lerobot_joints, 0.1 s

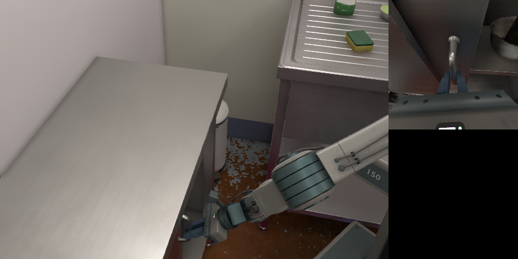R joints 14 97 -31 97 8 -57 -139, 464 -403 620, 57 -59 -58, -72 -69 0, 14. Torso joints 575. Camera 950 192 1679, -49 -57 -66, -75 66 -1
{"j1.pos": 13.5, "j2.pos": 96.6, "j3.pos": -30.8, "j4.pos": 97.1, "j5.pos": 8.4, "j6.pos": -56.7, "j7.pos": -138.7, "grip.pos": 13, "t1.pos": 574.7}

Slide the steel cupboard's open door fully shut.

{"j1.pos": 13.4, "j2.pos": 96.6, "j3.pos": -30.8, "j4.pos": 97.1, "j5.pos": 8.5, "j6.pos": -56.6, "j7.pos": -138.8, "grip.pos": 0, "t1.pos": 574.6}
